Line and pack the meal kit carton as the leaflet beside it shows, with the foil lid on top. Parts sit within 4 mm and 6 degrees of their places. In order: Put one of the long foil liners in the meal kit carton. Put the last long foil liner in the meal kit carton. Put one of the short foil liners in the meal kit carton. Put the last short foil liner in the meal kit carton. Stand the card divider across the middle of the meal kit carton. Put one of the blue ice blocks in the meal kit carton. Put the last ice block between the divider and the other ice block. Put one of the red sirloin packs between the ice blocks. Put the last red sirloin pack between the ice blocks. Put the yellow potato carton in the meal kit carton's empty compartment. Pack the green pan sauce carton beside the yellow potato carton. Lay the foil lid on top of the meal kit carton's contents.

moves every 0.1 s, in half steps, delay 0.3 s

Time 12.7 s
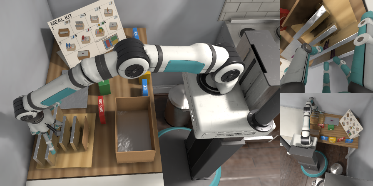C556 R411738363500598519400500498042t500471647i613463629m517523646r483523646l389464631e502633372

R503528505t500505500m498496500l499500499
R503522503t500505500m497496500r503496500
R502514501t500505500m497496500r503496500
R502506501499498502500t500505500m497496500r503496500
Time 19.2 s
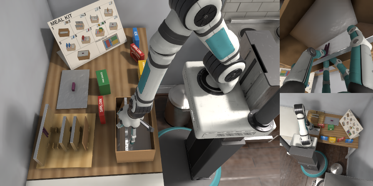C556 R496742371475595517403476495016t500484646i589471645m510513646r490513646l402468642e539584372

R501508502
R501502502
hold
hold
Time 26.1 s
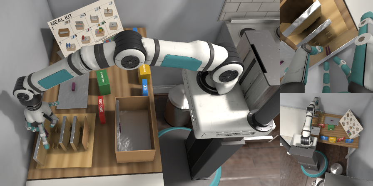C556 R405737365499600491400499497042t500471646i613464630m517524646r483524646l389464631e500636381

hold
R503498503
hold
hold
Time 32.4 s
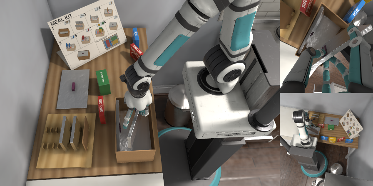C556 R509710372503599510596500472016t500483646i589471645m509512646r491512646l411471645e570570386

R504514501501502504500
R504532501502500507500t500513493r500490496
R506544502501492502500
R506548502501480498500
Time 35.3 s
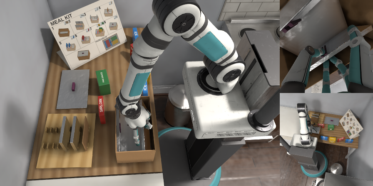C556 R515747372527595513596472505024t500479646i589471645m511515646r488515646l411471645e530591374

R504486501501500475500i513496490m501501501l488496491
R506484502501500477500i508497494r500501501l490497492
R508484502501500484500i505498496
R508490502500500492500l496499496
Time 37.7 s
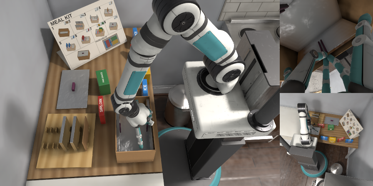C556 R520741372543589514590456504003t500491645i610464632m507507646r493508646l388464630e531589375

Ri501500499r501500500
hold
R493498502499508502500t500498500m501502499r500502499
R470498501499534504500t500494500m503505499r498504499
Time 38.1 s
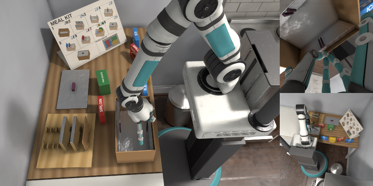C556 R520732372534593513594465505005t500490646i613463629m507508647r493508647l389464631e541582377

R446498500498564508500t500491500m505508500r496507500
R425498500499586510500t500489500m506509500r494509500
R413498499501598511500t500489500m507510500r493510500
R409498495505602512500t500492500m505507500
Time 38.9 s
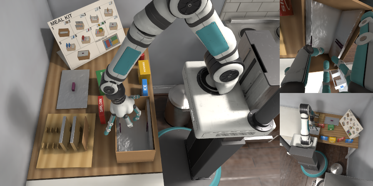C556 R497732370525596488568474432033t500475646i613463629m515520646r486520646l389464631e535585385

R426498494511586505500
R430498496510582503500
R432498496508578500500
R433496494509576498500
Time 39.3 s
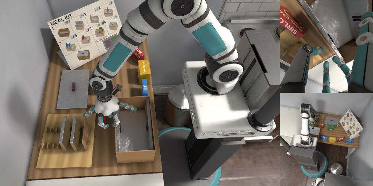C556 R479732369509598482510481402037t500473646i613463629m516521646r484522646l389464631e532587386

R435498495509576498500
R435498495507576498500
R433496494507578496500
R430500496508580494500
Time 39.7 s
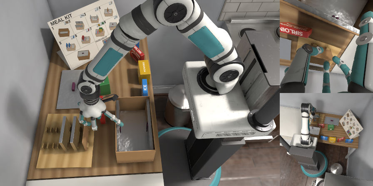C556 R460731367498599489445490417038t500473646i613463629m516521646r484522646l389464631e527591383

R428508495506580494500
R440516498504568495500
R465526500501542498500
R487528500500518500500
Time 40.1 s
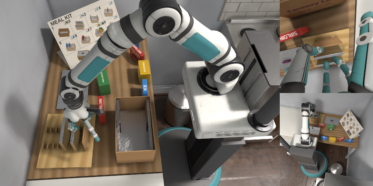C556 R446731366497600497411496455038t500473646i613463629m516521646r484522646l389464631e519599380

R499514502
hold
hold
hold
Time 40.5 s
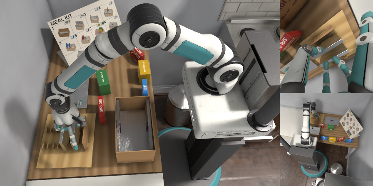C556 R435736365500600500400500496038t500473646i613463629m516521646r484522646l389464631e512608379

hold
R501512502500502500500t500503500m498498500r501499500l498499498
R501526502t500505500m497497500r502497500
R503532503m497497500
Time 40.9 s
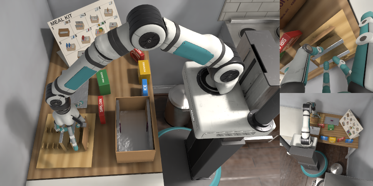C556 R435737365500600500400500497038t500473646i613463629m516521646r484522646l389464631e512609379

R503532503t500505500m497496500r502497500
R503524503t500505500m497496500r502497500
R502514501t500505500m497496500r502497500
R502504501t500505500m497496500r503497500
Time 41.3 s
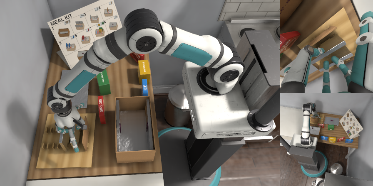C556 R435743365500600500400500497030t500478646i613463629m513519646r486519646l389464631e510612378

Rt500505500m497496500r503497500
Rt500505500m497496500r503496500
R501498502t500505500m497496500
Rt500500499m500499499r502496500
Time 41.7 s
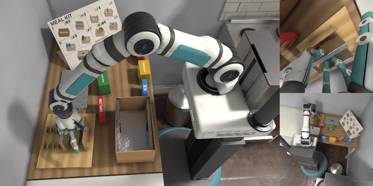C556 R435747365500600500400500497020t500484647i613463629m510514647r488516646l389464631e509614378

Rt500502499m499497499r500499500
Rt500507497i498500502m497494497r502496498l500500499
Rt500512494i494502505m494491495r504494496l503501502
Rt500514492m493490493r506492494l506502505
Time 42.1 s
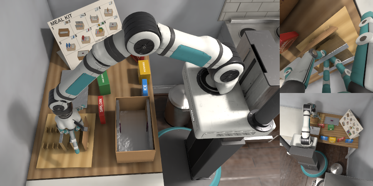C556 R435746365500600500400500497015t500485647i613463629m509513647r491513647l389464631e509614378

Ri494502505m494489493l506502505
Ri494502505r505491495l504501503
Ri494502505l502501502
Ri494502504l501500501
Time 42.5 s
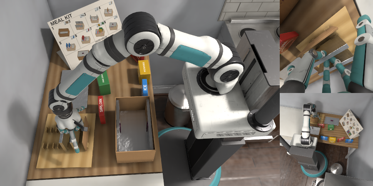C556 R435747365500600500400500497012t500488647i607465634m508513647r492513646l396466637e509614378

Ri494502504
Ri494502504l501500500
R501492502i493502504r504491495
R501468502
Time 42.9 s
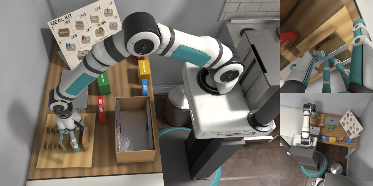C556 R435747365500600500400500497012t500488647i600467639m508512647r492513646l399467640e509614378

R503438503
R503414503i497501502m495488494
R507400504500498500500
R522398509500490500500
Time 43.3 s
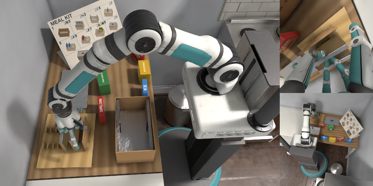C556 R435742365500600500400500497012t500488647i593469643m508512647r492513646l405469643e510612378

R547406516500478500500
R577432528500462500500i500500499m496488493r503491495
R604458538501450498500
R615472541501444498500
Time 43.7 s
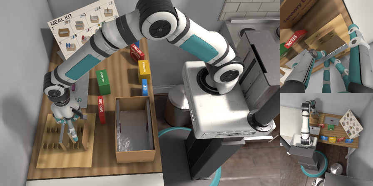C556 R439721366499600500400499492012t500488647i591470645m508512647r492513646l405469643e519600380

R617478542501442498500i498501501
R617480542501442498500
R617478540501444498500
R619478540500444500500
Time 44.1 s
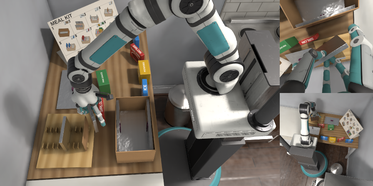C556 R461712374499600500411499455012t500487647i591470644m508512647r492512646l405469643e536584384

R617480542500444500500
R605486538501448498500
R589498531501456498500
R555516519501472498500
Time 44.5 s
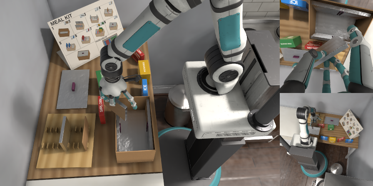C556 R487707383499600500439499421012t500487647i589471645m508512647r492512646l405469643e557573389

R524528509501488498500
R507522504
hold
R499498502m497488494r502491496
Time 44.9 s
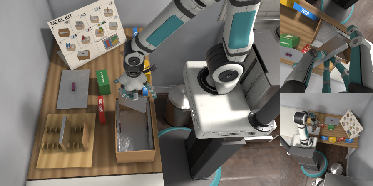C556 R503708388499600500463499407012t500487647i589471645m508512647r492512646l405469643e572570391

hold
Ri505498497l497499498
Rt500511494i506498497m497491496
Ri507498496
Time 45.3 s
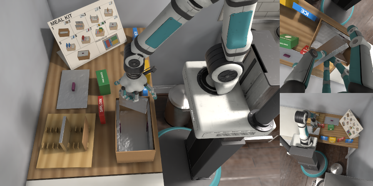C556 R504710389500600500463500407012t500487647i589471645m508512647r492512646l405469643e570570391

Ri507498496r502491495l497499498
Ri506498496m497491495
Ri506498496
Ri506498496
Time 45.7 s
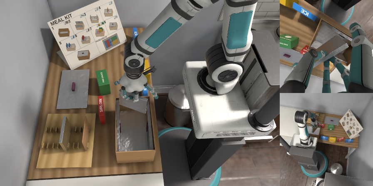C556 R503710389500600500463500407012t500487647i595469642m508512647r492512646l405469643e570570391

Ri506498496
hold
hold
Rt500505498i507497494m498496498r501498500l483494486
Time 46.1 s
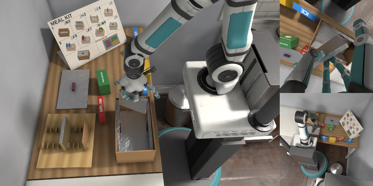C556 R503710389500600500463500407012t500487647i601467638m508512647r492512646l405469643e570570391

Rt500509495i502499499m495493496r503495497l485495489
Rt500513492i496501503m493490493r505492495l491497493
Ri494502505l500501500
Ri494502505m494489494r505491495l504502503
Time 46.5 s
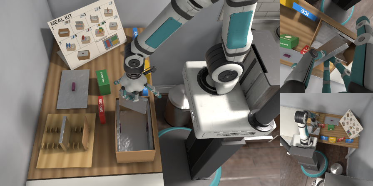C556 R503710389500600500463500407013t500486647i608465633m508512647r492513646l399467639e570570391

Ri494502504m495489494l506502505
Ri502500498l498499498
Ri502499498m496491495l498499498
Ri502499498m495491495
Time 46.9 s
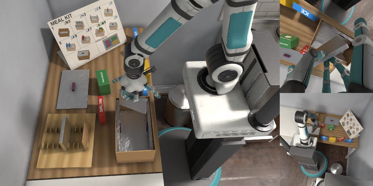C556 R503710389500600500463500407011t500487647i603466638m507512647r492512646l396467637e570570391

Ri503499497l498499498
Rl498499498
Ri504499497l498499498
Ri505499496l498499498
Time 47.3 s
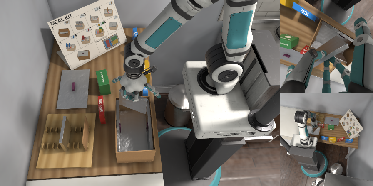C556 R503710389500600500463500407011t500487647i603466637m507512647r492512646l395466636e570570391

hold
hold
hold
R501516502499498496500
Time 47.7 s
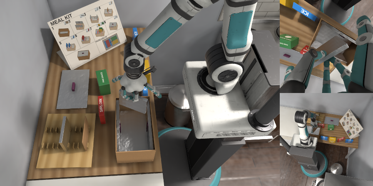C556 R503710389500600500463500407011t500487647i607465633m507512647r492512646l393465634e570570391

R501536504498494493500
R501552504499492496500
R501558504502488499500
R503550505504468499500
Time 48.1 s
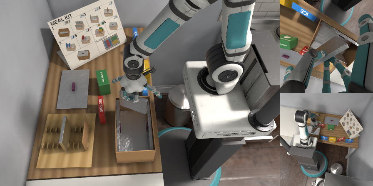C556 R504713389502600499464500407011t500487647i609465632m507512647r492512646l393465633e567571391

R502540507506450500500
R503542511513450500500
R502550513519458499500
R502556513523476501500
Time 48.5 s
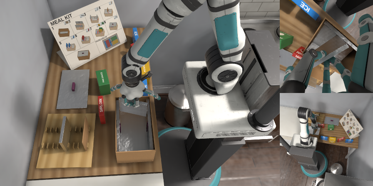C556 R503725390504600502483503402011t500487647i609465631m507512647r492512646l393465633e555574390

R500556513527492502500
R501554511529498502500
R502552509529500502500
R500538506520500504500
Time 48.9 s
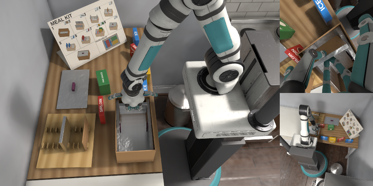C556 R504737393502598518508518402011t500487647i609465631m507512647r492512646l393465633e543580387

R501520504
R503506503
hold
hold
